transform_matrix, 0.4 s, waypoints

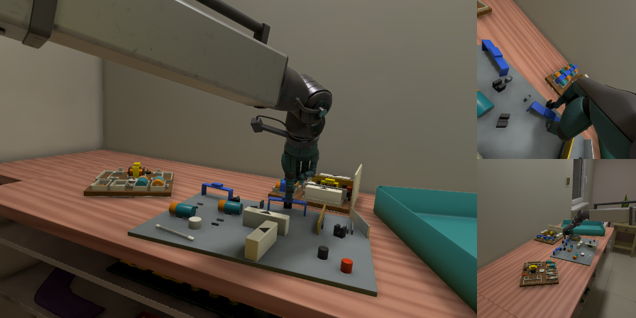R 652 -540 59, 0 0 -100, 99 -12 0, 11, tips 15 27 122, 15 68 123, 6 37 87, -9 31 79, -18 32 70. Base. Camera -6 -466 244, 98 7 -18, 8 -99 6
matrix: 0.117 0.993 -0.004 0.652 0.993 -0.117 -0.002 -0.540 -0.002 -0.004 -1.000 0.059; gripper: 0.011; thumb: 0.015 0.027 0.122; index: 0.015 0.068 0.123; middle: 0.006 0.037 0.087; ring: -0.009 0.031 0.079; little: -0.018 0.032 0.070
base: 0.000 0.000 0.000

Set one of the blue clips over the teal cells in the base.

matrix: 0.121 0.993 -0.005 0.652 0.993 -0.122 -0.002 -0.539 -0.003 -0.005 -1.000 0.045; gripper: 0.010; ring: -0.009 0.031 0.078; little: -0.018 0.032 0.071
